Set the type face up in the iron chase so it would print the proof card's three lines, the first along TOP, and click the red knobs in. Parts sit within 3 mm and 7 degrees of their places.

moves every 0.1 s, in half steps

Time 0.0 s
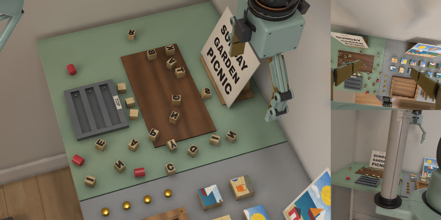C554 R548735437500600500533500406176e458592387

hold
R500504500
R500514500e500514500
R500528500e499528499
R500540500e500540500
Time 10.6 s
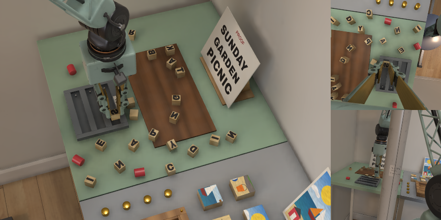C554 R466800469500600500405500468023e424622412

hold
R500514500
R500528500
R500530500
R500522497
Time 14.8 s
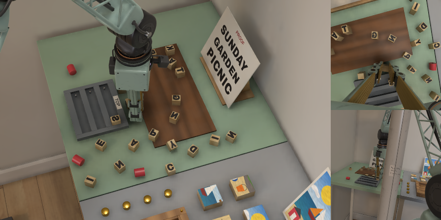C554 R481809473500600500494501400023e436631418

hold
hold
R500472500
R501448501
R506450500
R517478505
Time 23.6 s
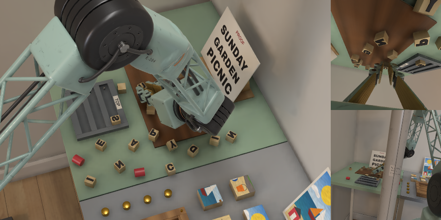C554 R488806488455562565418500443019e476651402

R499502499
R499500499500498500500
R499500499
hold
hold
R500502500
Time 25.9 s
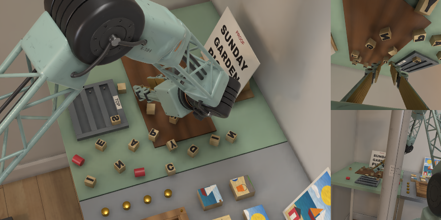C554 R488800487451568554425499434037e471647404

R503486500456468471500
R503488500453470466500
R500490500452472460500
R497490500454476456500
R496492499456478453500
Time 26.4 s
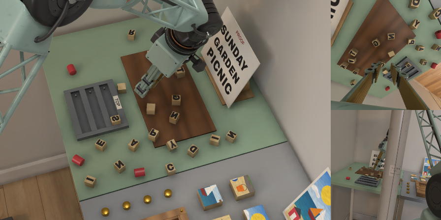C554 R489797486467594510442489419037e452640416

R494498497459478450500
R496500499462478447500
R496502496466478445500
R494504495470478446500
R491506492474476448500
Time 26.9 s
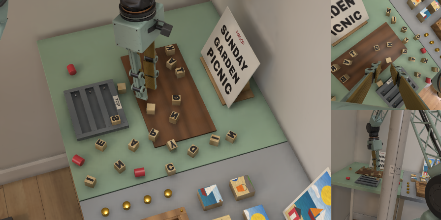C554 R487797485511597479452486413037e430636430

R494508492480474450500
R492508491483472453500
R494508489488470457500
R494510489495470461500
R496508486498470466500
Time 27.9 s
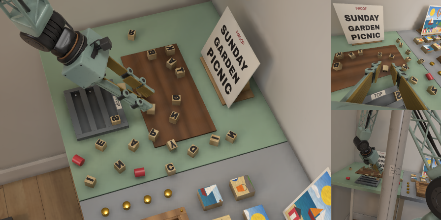C554 R486801478571571495492500400037e409634438

hold
hold
hold
R500520500
R499538499500498500500
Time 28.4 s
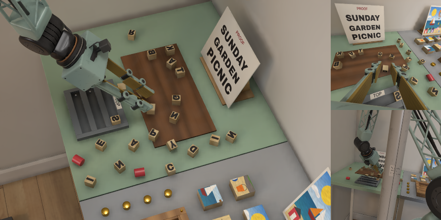C554 R486802478571571495493500400037e409635438

R500538500
R499522499500500500475
hold
R500504500
hold
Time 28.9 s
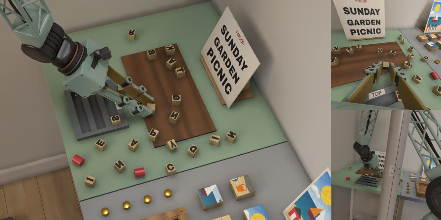C554 R486808478571570495494500400023e411639443

hold
hold
hold
hold
R501486501
R501476501
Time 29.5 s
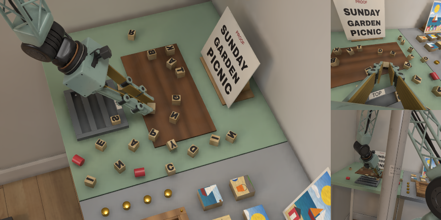C554 R486807478571570496494500400023e410638442

R500478500496504499500
R501494501490510499500
R503500505488520505500
R505498507487526512500
R506496505487528521500
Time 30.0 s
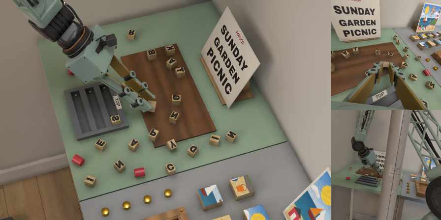C554 R487804479565573479479490403023e410639443

R507496504492528527500
R510496504496528534500
R511496502502528540500
R513498501508528545500
R514498496513526549500
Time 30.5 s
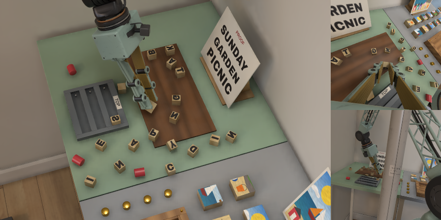C554 R489803480530589466461479411023e423641440

R515498495520524553500
R515500495524524554500
R515500492530522554500
R516502491534520552500
R516502488538520550500
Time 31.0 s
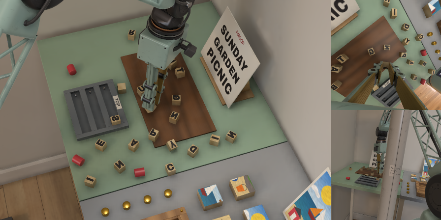C554 R492803478481597486454479414023e446643426

R513504488542522549500
R511506485548522545500
R509506484551524542500
R509508484550526540500
R508508485546526533500
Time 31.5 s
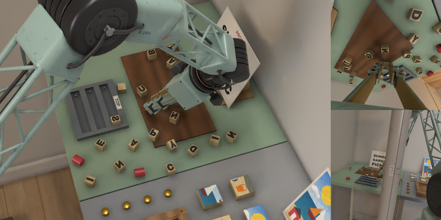C554 R495804476449580531442495418023e469648407

R506508487534520522500
R502506489521514513500
hold
hold
hold
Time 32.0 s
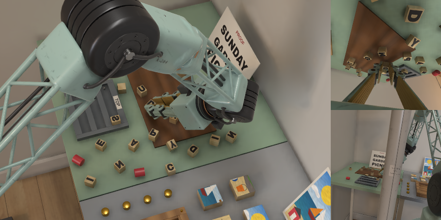C554 R495805474446571546436500423023e478652400

hold
R500508500
R500516500499502501500
R499516501
R500510500500500500514
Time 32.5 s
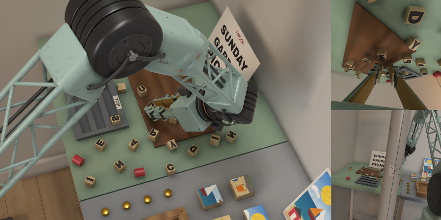C554 R495808474446571545435499424023e479654401

hold
hold
hold
hold
hold
R499472499
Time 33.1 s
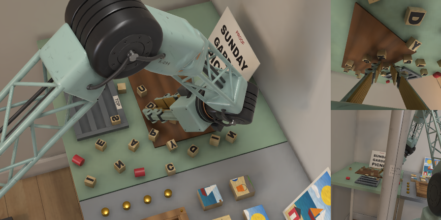C554 R495808474446571545436499424037e479654401

R499450501501498499497
R497452506502488491500
R494478513502474483500
R483486525498454466500
R478482534496440451500
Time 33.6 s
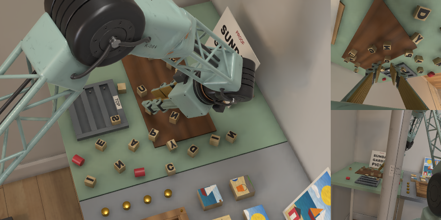C554 R494800477448577537451508413034e471646403

R475484540494432444500
R476492535493430445500
R475500537491428447500
R474504538493428448500
R472508537493428451500
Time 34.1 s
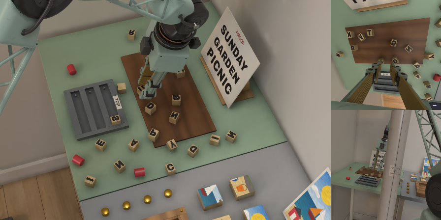C554 R487798487477597508518512402034e446636417

R475512531493432456500
R482510524497448468500
R488506513499468480500
R495504506500484492500
hold
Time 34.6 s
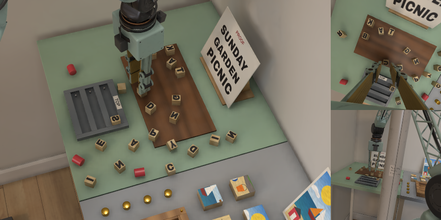C554 R483800492500600500557500418034e433633423

hold
hold
R500520500
R500536500
R500538500
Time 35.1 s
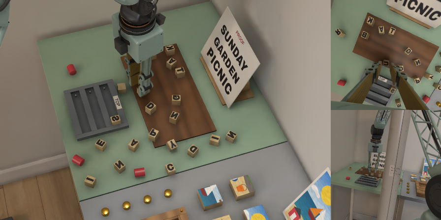C554 R483804492499600500557500418034e434635425

R500522500500500500478
R500510500
hold
hold
hold
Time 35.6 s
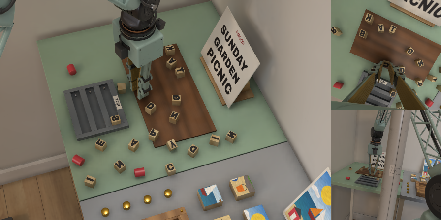C554 R483807492499600500557500418023e435637427

hold
hold
hold
R500472500
R500448500500504500500
R494450495500514500500
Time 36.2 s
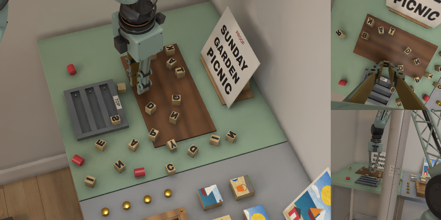C554 R483800492500600501556501417023e433634424

R490476491500530500500
R481488483499552501500
R475484477499570501500
R470490473499580501500
R472496472499582501500
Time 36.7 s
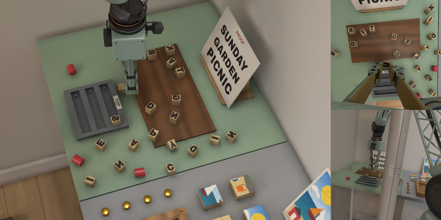C554 R477797486500600501502501400023e429628419

R472500472499582501500
R473500473499582501500
R472502475497582500500
R470504473497580500500
R472508475499580501500
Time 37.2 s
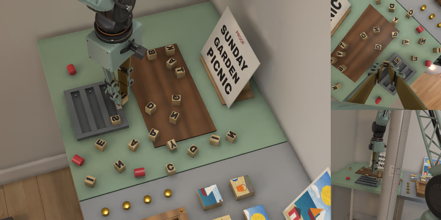C554 R469797479501600500433500426023e424624416

R473512473499580501500
R476514476500574500500
R481512483500554500500
R488506489499532501500
R496502496499514501500
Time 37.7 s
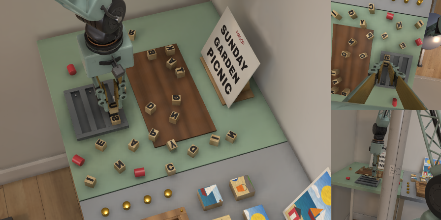C554 R464800474500600500405500468023e422623414

hold
hold
R500516500
R501530499
R501532499
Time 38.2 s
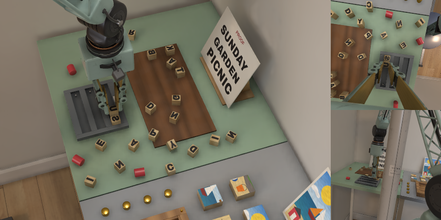C554 R465804474500600499405500468023e424624416

R500522497
R500516497
R500512497500500500510
R500504497500500500506
hold
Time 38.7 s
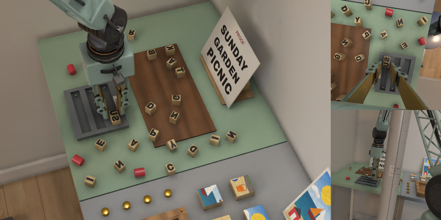C554 R465807474500600500405500468030e426626418

R500500500
hold
hold
hold
R500472500
R503450500500498500505
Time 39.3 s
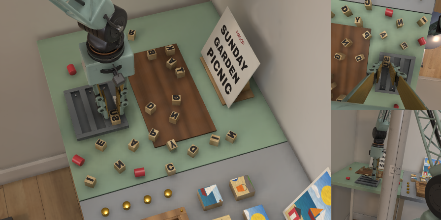C554 R465806474500600500405500468029e425625417

R515454498500490500500
R538484496500480500500
R571500496499462501500
R596500492500446500500
R610502491500438500500
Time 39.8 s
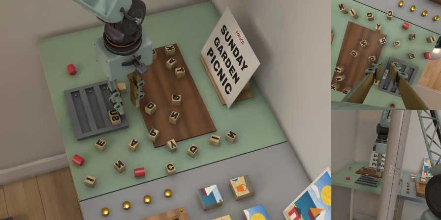C554 R478800473500600500417500444034e430625413

R608500490501438499500
R606502493500440497500
R595504493500446497500
R572502495501460496500
R545502495501474496500
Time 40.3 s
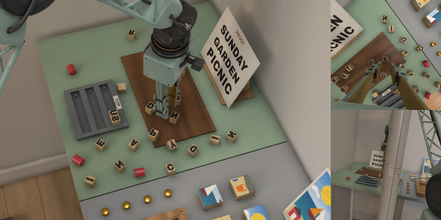C554 R503800471498600500455499411034e445632412

R520500499
hold
hold
hold
R500520500
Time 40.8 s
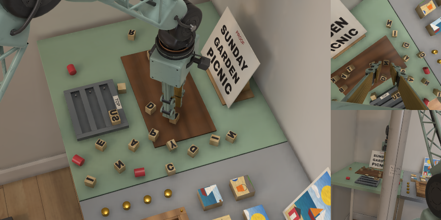C554 R506800471500600500459500409034e445633412

R499536501
R499538501
R500524500500498500478
R500510500
hold
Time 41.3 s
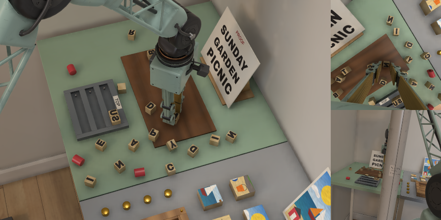C554 R506807471500600500460500408027e448636414

hold
hold
hold
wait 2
R500474500
R497448500500502500500
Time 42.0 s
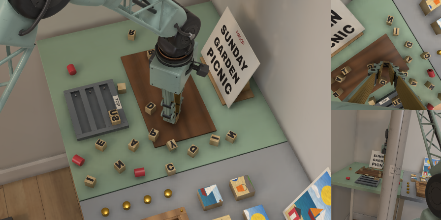C554 R506805471500600500460500408023e447635414

R482444502500510500500
R462464509500522500500
R429482517499540501500
R399492520499556501500
R388500523499562501500
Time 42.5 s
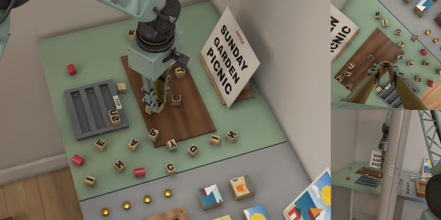C554 R492796474501600500436501423023e436627412

R386500522499562501500
R392506522500558503500
R401512521502554504500
R427518515500540506500
R455518508500524506500
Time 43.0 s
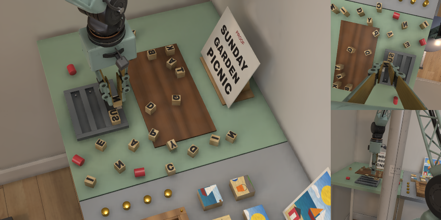C554 R465798479502600500407502463023e422623416

R480510504502512504500
hold
hold
hold
R501516499
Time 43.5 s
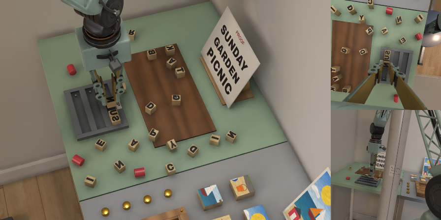C554 R463800479500600500405500468023e422624417

R501530499
R501534499
R501524496
R501514496
R500510497500500500510
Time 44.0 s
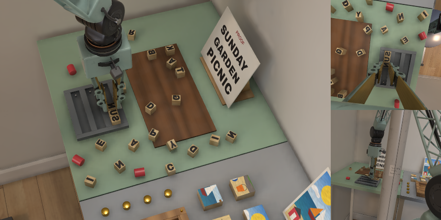C554 R463806479500600500405500468023e424627420

R500506500500500500506
hold
hold
hold
hold
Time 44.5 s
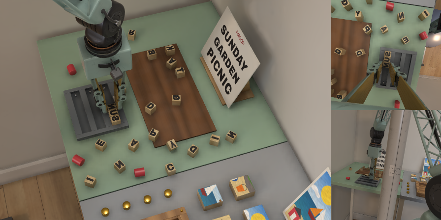C554 R463807479500600500405500468029e424627420

R500472500
R503450500500500500505
R515454498500492500500
R538484496500480500500
R569500495499464501500
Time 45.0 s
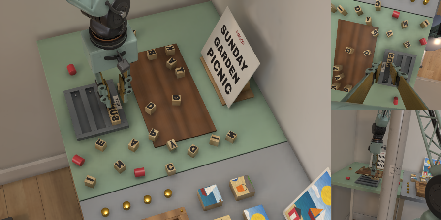C554 R469799478500600500409500459034e424624416

R592500493499450501500
R603502493500446500500
R595502493500450497500
R569504495500462497500
R542504498500476497500
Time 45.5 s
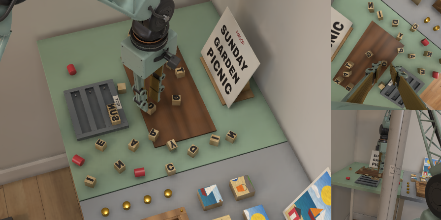C554 R491800477498600500434499425034e437630415

R521500497
hold
R500500500500500497500
hold
R499504501
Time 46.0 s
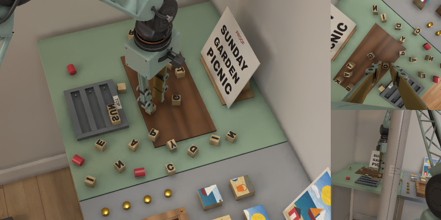C554 R492800476500600500436500424034e438631415

R499518501
R499536501
R499536501
R499524499500500500478
hold
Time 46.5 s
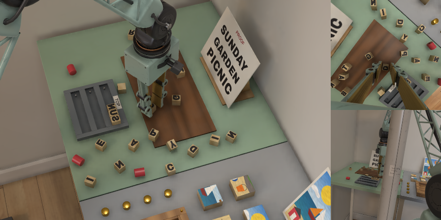C554 R492807477500600500436499424027e440634418

R500504500
hold
hold
hold
R501472501
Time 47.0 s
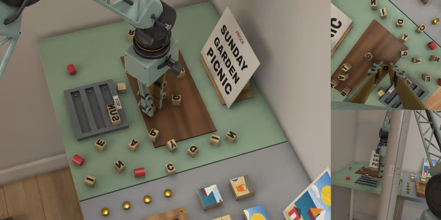C554 R492807477500600500435500424023e440634418

R500450500500498500500
R494452500500486500500
R487476502500468500500
R476486506499444501500
R466484508500424500500
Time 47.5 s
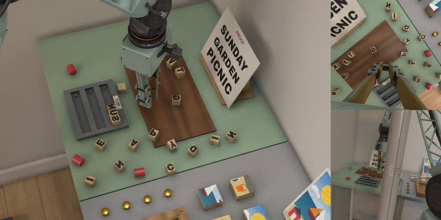C554 R489797478500600500462500408023e436629415

R464488511500414500500
R462494509500414500500
R464500511499414501500
R464502508500412503500
R464500508500412503500
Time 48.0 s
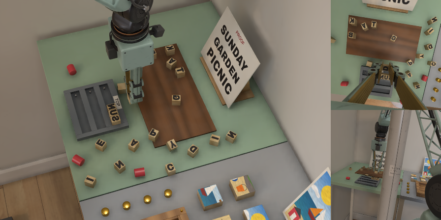C554 R479797480500600500541500409023e430626415

R464500508501412501500
R464498511500412500500
R462500509499412501500
R462502509499412501500
R465506509500412503500
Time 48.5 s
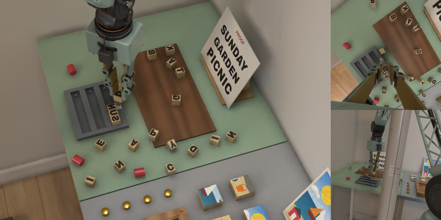C554 R469797482500600500595500467023e424625417

R465510509501414501500
R466514508501416501500
R469514507501428501500
R479510505500450500500
R489506503500472500500
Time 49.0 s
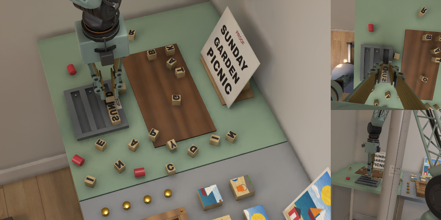C554 R462800484500600500596500529023e421625419

R496502502500488503500
hold
hold
R501514499501500499500
R501528496
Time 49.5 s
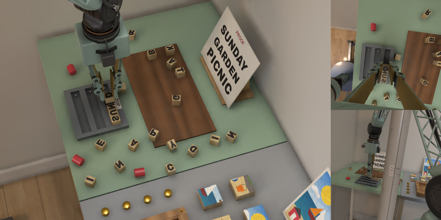C554 R461802484499600500595500532023e422626420

R501532496
R501524496
R500516497
R500512497499500499510
R501504499499500499506
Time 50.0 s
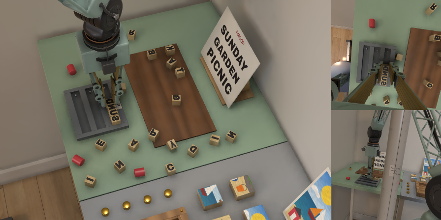C554 R462807483500600500595500532023e423628423

R500502500500500500500
hold
hold
hold
R501472501
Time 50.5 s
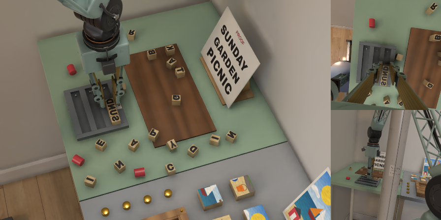C554 R461807483500600500595500532029e423628423

R503450503500498500505
R518454513500494500500
R541484532500486500500
R578500559499476501500
R606502579499466501500
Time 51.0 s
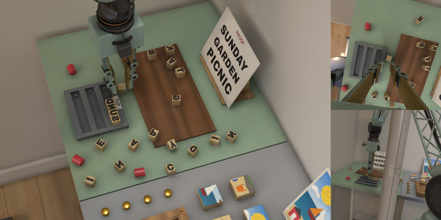C554 R473799492499600500590501544034e426629422

R623504591500460500500
R623504591501460499500
R617502588503462497500
R608506580504464496500
R578504559504472496500
